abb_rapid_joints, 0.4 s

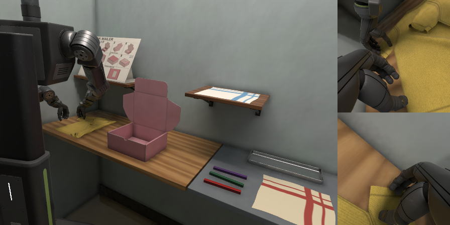R joints 44 -6 -58 37 62 -39 -42, 549 97 18, 1 3 -100, 44 90 4, 36, tips 12 15 105, 17 64 105, 3 64 105, -11 64 103, -23 65 92. L joints -14 17 -27 122 -6 -67 25, 366 112 66, 0 0 -100, -99 15 0, 30, tips 13 -18 104, 18 -61 105, 3 -61 105, -11 -61 102, -23 -62 92. Torso joints 849. Base. Camera -792 -672 528, 95 11 -29, 14 -99 7
T_ROB_R: MoveAbsJ [44.4,-5.7,-58.4,36.8,62.4,-38.6,-41.6], vmax, fine, tool0;
T_ROB_R: g_MoveTo 36.3;
T_ROB_R: Set_thumb [12.4,14.8,104.8];
T_ROB_R: Set_index [17.4,63.8,105.3];
T_ROB_R: Set_middle [3.4,63.7,105.1];
T_ROB_R: Set_ring [-11.0,63.9,102.5];
T_ROB_R: Set_little [-23.2,65.4,91.7];
T_ROB_L: MoveAbsJ [-14.2,17.4,-26.7,121.6,-6.4,-67.1,25.1], vmax, fine, tool0;
T_ROB_L: g_MoveTo 30.1;
T_ROB_L: Set_thumb [12.7,-18.0,104.4];
T_ROB_L: Set_index [17.6,-60.6,105.4];
T_ROB_L: Set_middle [3.2,-60.8,105.3];
T_ROB_L: Set_ring [-10.6,-61.0,102.3];
T_ROB_L: Set_little [-23.1,-62.3,91.5];
Set_torso [848.9];
Set_base [0.0,0.0,0.0];

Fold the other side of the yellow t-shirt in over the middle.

T_ROB_R: MoveAbsJ [45.8,-6.6,-61.8,32.9,67.7,-36.3,-44.2], vmax, fine, tool0;
T_ROB_R: g_MoveTo 36.1;
T_ROB_R: Set_thumb [12.5,14.6,104.8];
T_ROB_R: Set_middle [3.5,63.7,105.4];
T_ROB_R: Set_little [-23.1,65.6,91.7];
T_ROB_L: MoveAbsJ [-14.1,17.4,-26.6,121.5,-6.3,-67.1,25.1], vmax, fine, tool0;
T_ROB_L: g_MoveTo 30.3;
T_ROB_L: Set_thumb [12.8,-17.9,104.4];
T_ROB_L: Set_index [17.5,-61.0,105.4];
T_ROB_L: Set_middle [3.2,-60.9,105.3];
T_ROB_L: Set_little [-23.0,-62.5,91.5];
Set_base [0.1,0.2,0.0];
